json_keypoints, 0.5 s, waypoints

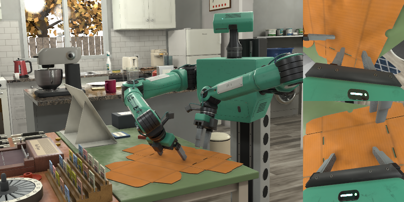R 560 -8 18, -65 0 -76, 0 100 0, 110. L 460 71 45, 37 0 -93, -93 0 -37, 50. Base. Camera 1717 887 457, -75 -64 -15, -65 76 -4
{"right": {"points": [637.3, -7.9, 109.8, 559.7, -72.5, 18.0, 560.1, 57.3, 18.2]}, "left": {"points": [416.4, 71.0, 156.6, 427.7, 71.2, 32.1, 493.3, 70.9, 58.0]}, "base": [0.0, 0.0, 0.000]}

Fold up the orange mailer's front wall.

{"right": {"points": [632.1, -8.7, 94.7, 555.0, -72.6, 2.0, 555.1, 57.4, 3.4]}, "left": {"points": [372.1, 114.8, 135.4, 369.3, 115.1, 10.4, 437.3, 114.1, 28.7]}}
